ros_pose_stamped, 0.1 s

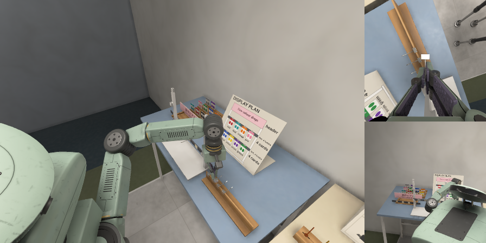R 617 248 135, 3 -8 -100, -100 6 -4, 1. Base. Camera 449 -167 747, 9 80 -60, 98 -16 -7
pose: {position: {x: 0.6168, y: 0.2478, z: 0.1352}, orientation: {x: 0.684, y: -0.729, z: 0.040, w: 0.016}}
gripper: {position: 0.0009}
base: {forward: 0.0000, left: 0.0000, turn_left: 0.000}

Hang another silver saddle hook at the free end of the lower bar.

pose: {position: {x: 0.5916, y: 0.2674, z: 0.1487}, orientation: {x: 0.794, y: -0.606, z: 0.048, w: 0.006}}
gripper: {position: 0.0000}
base: {forward: -0.0001, left: 0.0002, turn_left: 0.000}
